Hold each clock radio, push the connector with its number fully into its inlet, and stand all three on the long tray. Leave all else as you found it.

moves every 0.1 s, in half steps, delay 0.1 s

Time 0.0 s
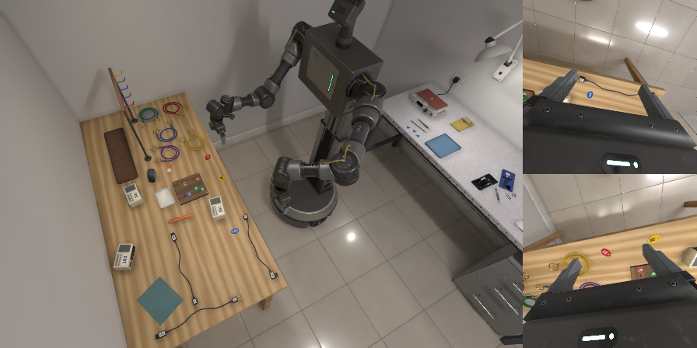C556 R449815522500600500548500412110e513775563 L531806410500600500547500412110e585712397

hold
B502500503
B505500509
B511500519
B517500529
R499502494 L501502496 B522501538
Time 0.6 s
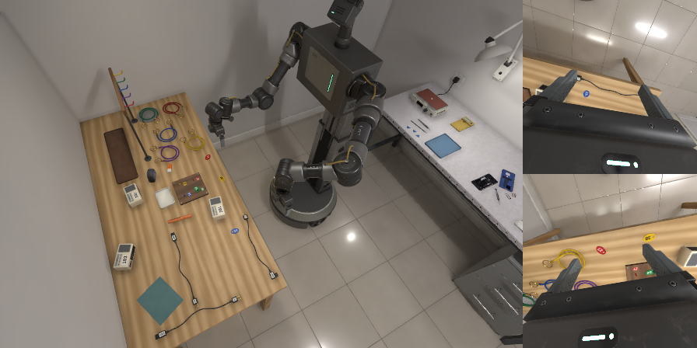C556 R448815515500600500551500414110e511775560 L534806407500600500551500414110e587712396

B527501546
R501500496 B532501552
L501500498 B536502560
R499500497 B539502567
B542503571
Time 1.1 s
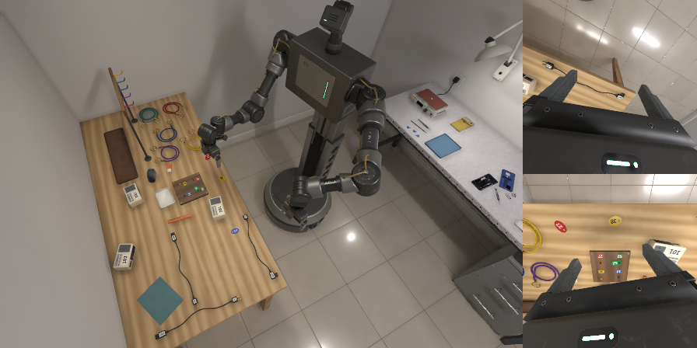C556 R444815475500600500567500425110e498775534 L549806385500600500567500425110e602712386

B545503575
R502500497 L504502498 B547504579
B548504580
B549504581
B548504579
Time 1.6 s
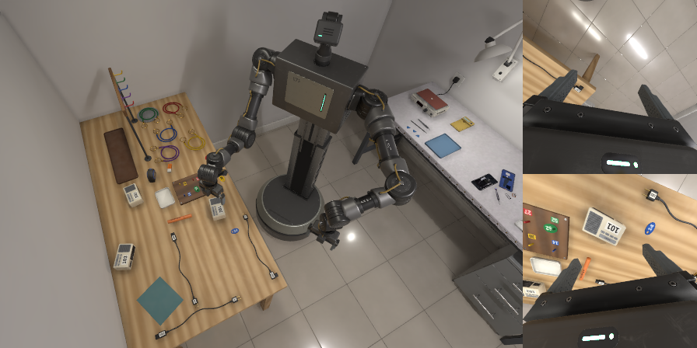C556 R452815415500600500586500448110e487774488 L580806360500600500585500448110e630712377

B547504579
B546504577
B544503573
B541503567
B538503563
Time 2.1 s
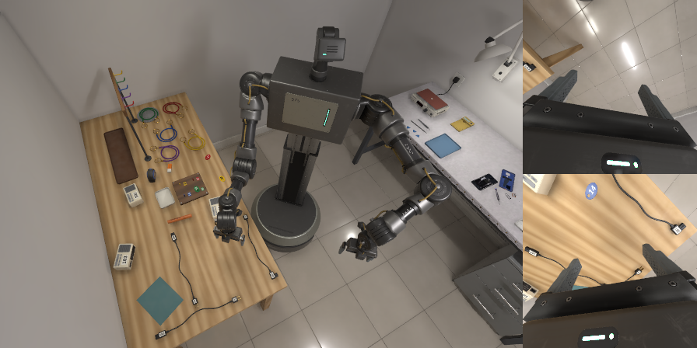C556 R478815361500600500597500475110e490774440 L615806345500600500597500475110e659712376

B534502557
R499498504 L499498502 B530502549
R498498503 B525502542
B520501534
R498498503 B514501523
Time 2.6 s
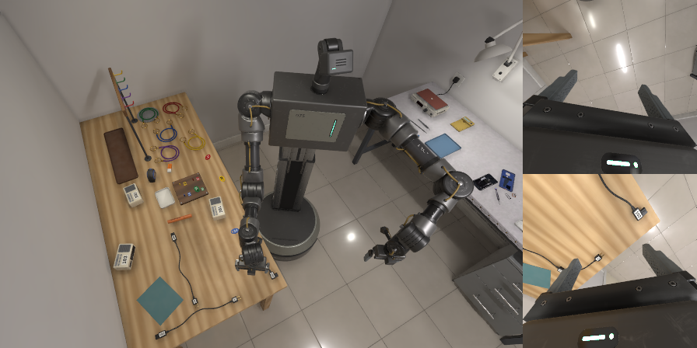C556 R503815331500600500600500494110e500774408 L641806341500600500600500494110e679712380

L496498502 B509501515
R494498506 L493496503 B504501509
B503501514
B505501530
R506500499 L506500502 B508501546
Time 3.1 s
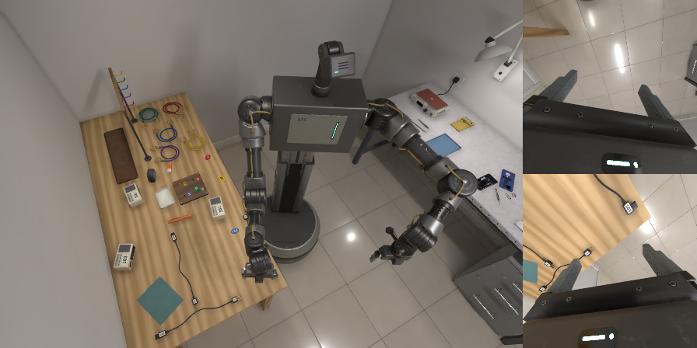C556 R510815324500600500600500500110e504775401 L647806342500600500600500500110e684712382

R511500495 L510504499 B510501553
B510501551
B508501540
R493500503 B504501521
hold
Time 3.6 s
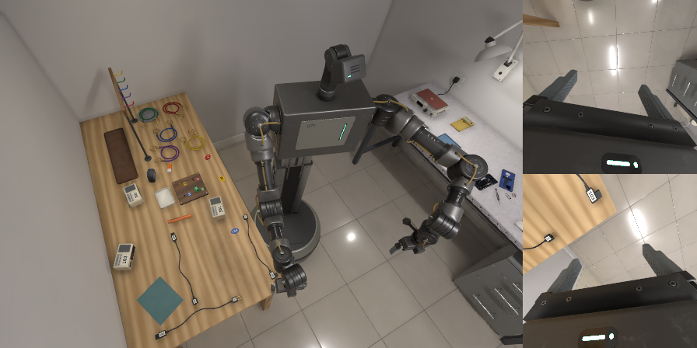C556 R539815312499600500599501517110e519774386 L671807354499600500599501517110e699712400

R489500502 L490496501
hold
hold
L506502499
hold
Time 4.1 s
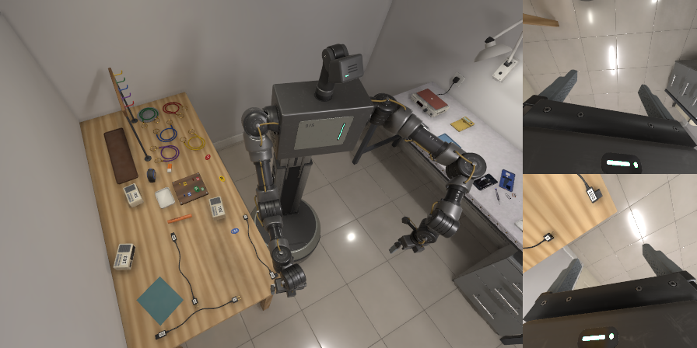C556 R538815312500600500599500517110e519775386 L670806354500600500599500517110e699712401

hold
hold
hold
R501500498500498500460 L500500500500500500485 B500500500
R512498489500488500460
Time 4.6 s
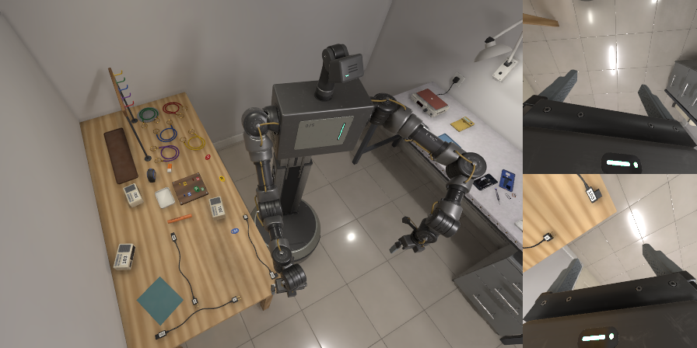C556 R538815312500600500598500517110e519775386 L670806354500600500599500517110e700712401

R522498478498474499460
R531504468499460497460 L500500500
R531516468498448496472
R509536494498436496500
R482554527498426496500
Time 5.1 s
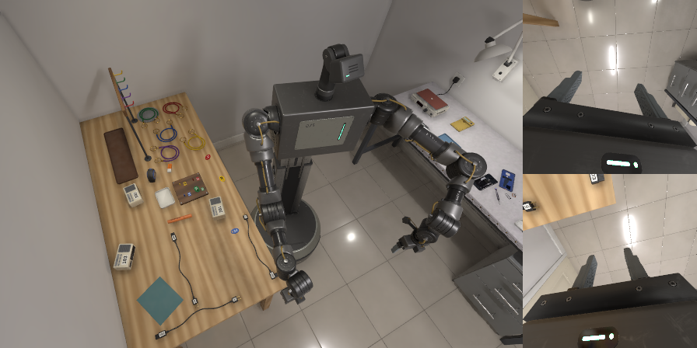C556 R544817306502600499587499550049e521769379 L670806354500600500599500517095e700712401

R462558549497422493500
R453554555497422493500
R450552560498422496500
R450550560498422496500
R451548559499422494500
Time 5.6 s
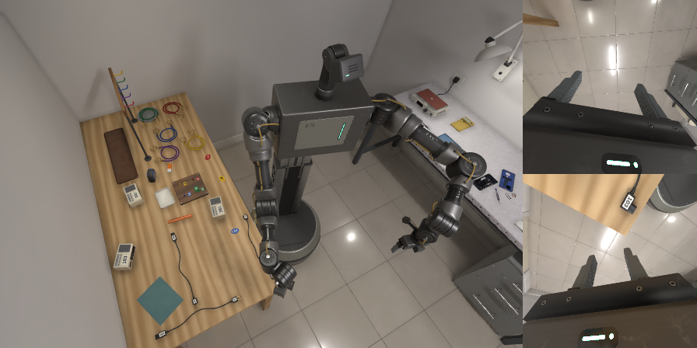C556 R533832319507600500531498595049e516778389 L670806355500600500599500517095e700712401

R454546558498424496500
R457542553498432496500
R461538548499440497500
R469528535499454497500
R479520524501468498500
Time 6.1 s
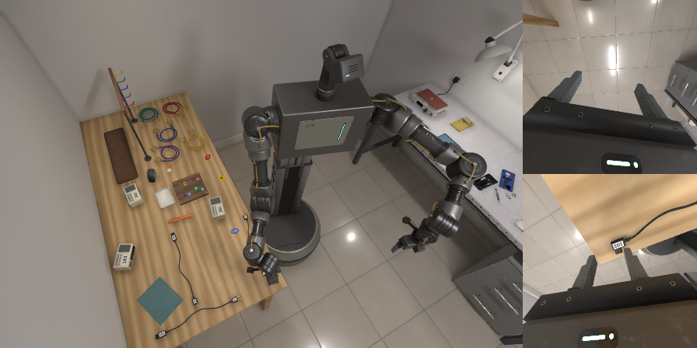C556 R522843334509600503468500595049e512784399 L670806355500600500599500517095e700712401

R489510512500484500500
R497502505500494500500
hold
hold
R501510498
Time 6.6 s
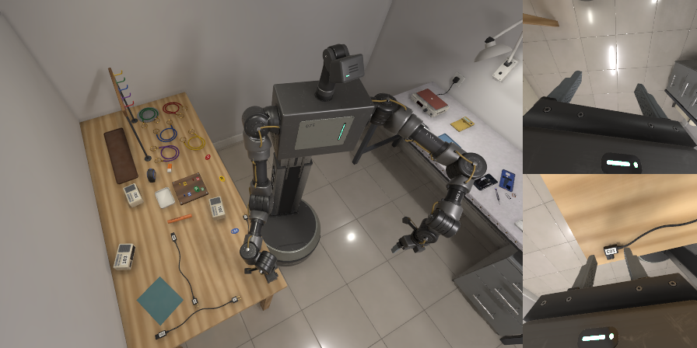C556 R520845336510599504458500591049e510785400 L670806354500600500599500517095e700712401

R502522497
R499536497
R499548497
R500556500
R502556501
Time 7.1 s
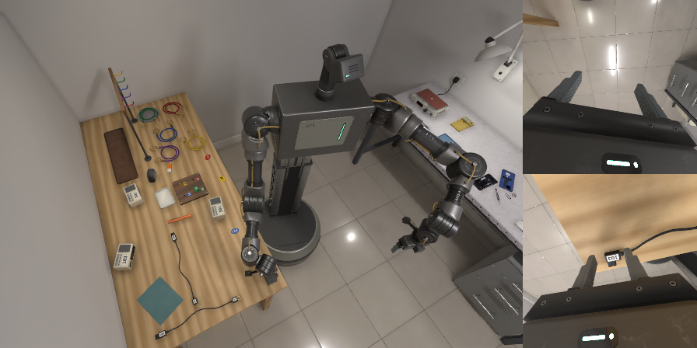C556 R520854335509599505458499591049e502785399 L670806354500600500599500517095e700712401

R505540503
R508522506
R510508507
R507504504
R504500501
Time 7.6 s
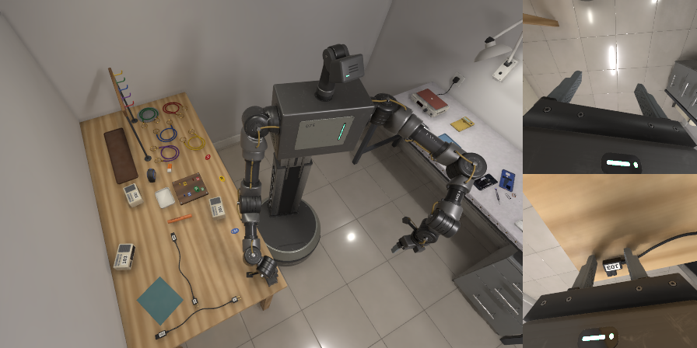C556 R522861336509599505458500591049e497785399 L670806354500600500599500517095e700712401

hold
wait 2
R500500500500498500460
R499500502500498500460
R499500502500500500460
hold
